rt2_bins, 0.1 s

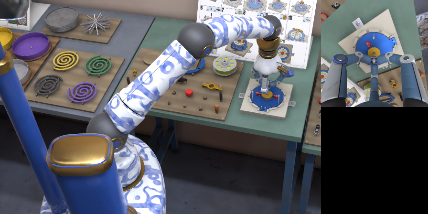R 427 -461 54, 0 -1 -100, -25 97 -1, 15, tips 0 -17 132, 13 7 133, -13 7 133. Base. Camera -878 -301 1317, 69 11 -71, 5 -99 -10

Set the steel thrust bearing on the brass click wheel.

0 128 128 122 128 128 128 254 128 128 128 128 128 128 128 128 128 128 128 128
